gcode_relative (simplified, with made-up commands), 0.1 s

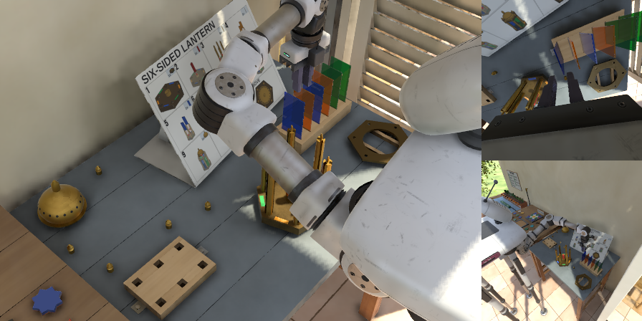R 636 -388 207, -1 0 -100, -20 -98 0, 21. Base. Camera 74 600 1123, 41 -56 -72, -80 -60 1

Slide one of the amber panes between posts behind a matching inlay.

G91 G1 X4.0 Y-8.3 Z-8.6 A0.0 B0.1 C1.9 S20.9
